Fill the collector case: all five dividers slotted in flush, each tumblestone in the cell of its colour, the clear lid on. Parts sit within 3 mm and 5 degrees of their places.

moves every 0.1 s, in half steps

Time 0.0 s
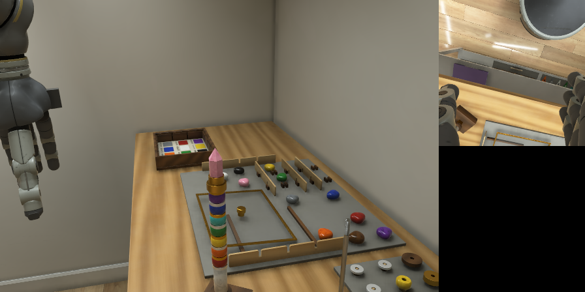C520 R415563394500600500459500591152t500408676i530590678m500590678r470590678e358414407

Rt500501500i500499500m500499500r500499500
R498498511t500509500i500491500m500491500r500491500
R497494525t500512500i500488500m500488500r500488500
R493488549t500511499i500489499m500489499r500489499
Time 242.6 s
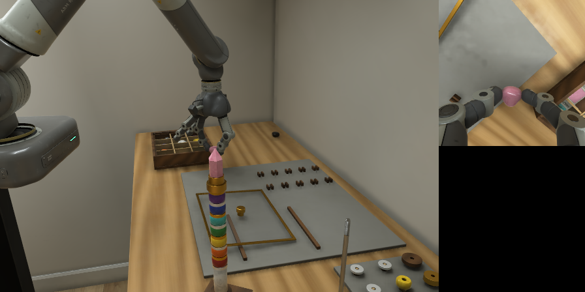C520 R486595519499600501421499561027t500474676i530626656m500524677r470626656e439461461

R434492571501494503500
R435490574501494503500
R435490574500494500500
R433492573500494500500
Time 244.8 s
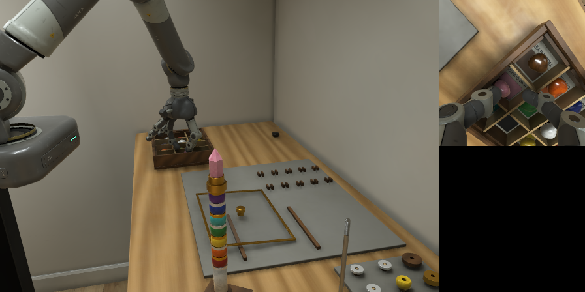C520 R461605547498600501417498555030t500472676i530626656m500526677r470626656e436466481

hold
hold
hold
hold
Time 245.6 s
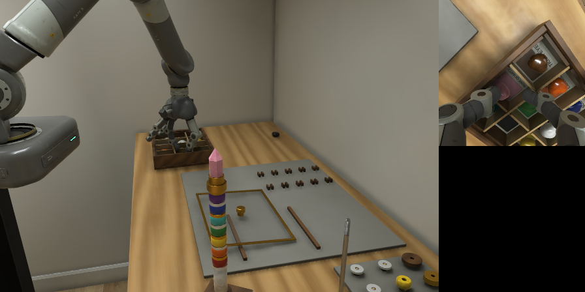C520 R461604547498600501417498555031t500471676i530625656m500526678r470625657e436466481

R503458502
R516442509502500497500m500501500
R531440519506502495500
R553460536513504492500
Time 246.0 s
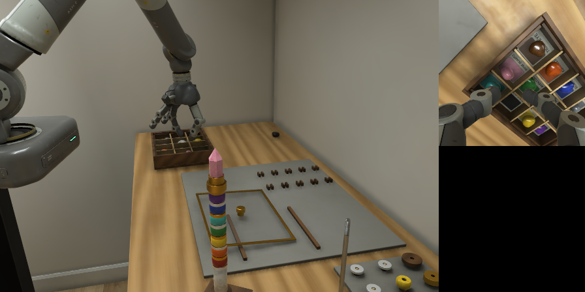C520 R466592551502600505417499556032t500471676i530625656m500527678r470625657e433461478

R574484548518506491500
R585500553520506489500
R584506555520506489500
R581508556519506486500
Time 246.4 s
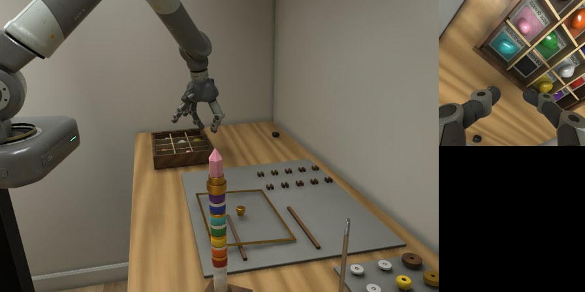C520 R485592563510598519420497559033t500471676i530625656m500527678r470625657e438467479

R584510555519508486500
R584510555521506488500
R582510554520506485500
R582510554520506485500
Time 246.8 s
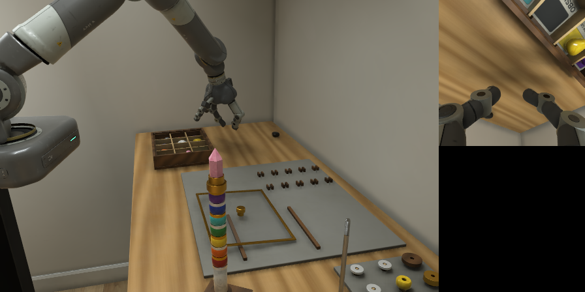C520 R503594576520593531422496563033t500471676i530625656m500527678r470625657e444476483

R581508556520506485500
R584510555520506485500
R582510557519506484500
R582510557519506484500
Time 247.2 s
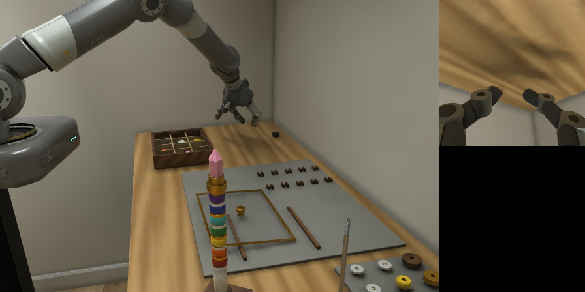C520 R522596588532585542425495566033t500471676i530625656m500527678r470625657e450487488

R582510557520506482500
R581510556520504482500
R580512557519504484500
R579518554519506484500
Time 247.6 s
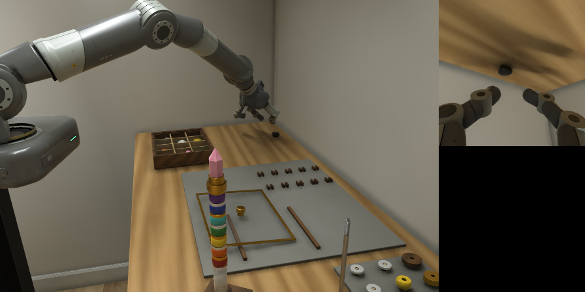C520 R539597599541576550427495568033t500471676i530625656m500527678r470625657e454504494

R570524550516504484500
R547528535511502488500
R525528517507502493500
R509516508
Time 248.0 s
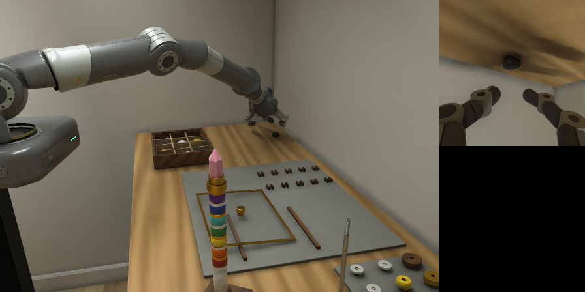C520 R550603607548569555428495569033t500471676i530625656m500527678r470625657e455521500

hold
hold
hold
R502514501501500498500t500505500m500496500
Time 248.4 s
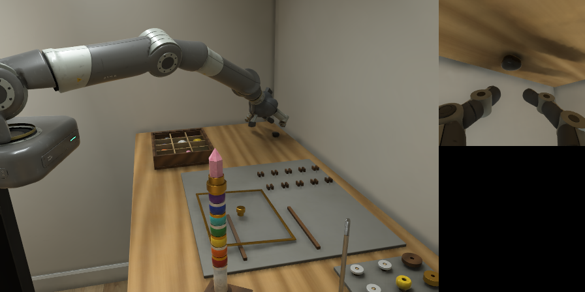C520 R550604607549568555428495569033t500471676i530625656m500527678r470625657e455522500

R502526504502500497500m500495500
R504532505502500497500t500505500m500495500
R505528503502500497500t500505500m500495500
R499524502t500502500m500498500
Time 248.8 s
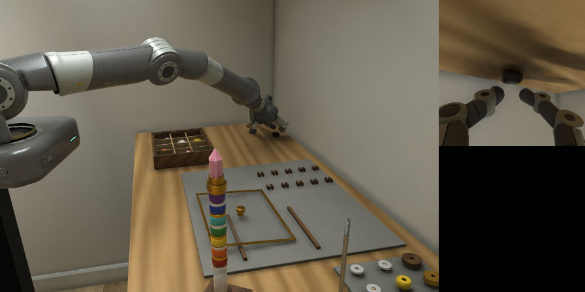C520 R551611608550566556428495569021t500477676i530625656m500521678r470625657e454528501

R500518500t500504499i500497503m500494498r500497503
R500514500t500501500i500500501m500498500r500500501
R500514500t500504499i500497502m500495499r500497502
R497508498499498502500t500501500i500500499m500500501r500501499
